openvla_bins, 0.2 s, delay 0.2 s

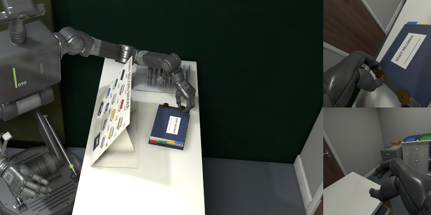R -388 264 1408, 79 37 48, 32 43 -85, 35, tips 15 22 124, 24 72 125, 7 72 125, -10 40 66, -21 39 60. L 99 -2 1967, -8 73 68, -79 -46 40, 18, tips 16 -30 124, 24 -64 125, 6 -63 124, -9 -41 63, -21 -39 57. Base. Camera 1383, 9 -73 -68

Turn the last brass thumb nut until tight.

128 128 128 128 128 128 93 128 128 128 128 128 128 128 128 128 128 128 128 128 128 128 128 128 127 125 161 157 3 128 126 126 128 130 127 128 130 127 128 127 126 129 127 127 128 128 128
